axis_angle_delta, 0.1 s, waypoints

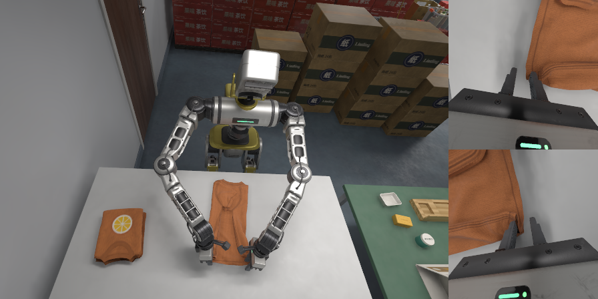R 599 -132 833, 25 19 -95, 97 -8 23, 28. L 620 29 831, 21 -23 -95, -97 8 -23, 28. Base. Camera 838 -182 1892, -62 9 -78, 2 99 10

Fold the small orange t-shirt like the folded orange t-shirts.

right position: 0.2 -0.2 1.0; rotation: -0.28 -0.96 0.03 1.2; gripper: 3.2
left position: 0.3 0.2 1.0; rotation: -0.31 -0.95 -0.01 1.2; gripper: 3.2
base: 0.0 0.0 0.0
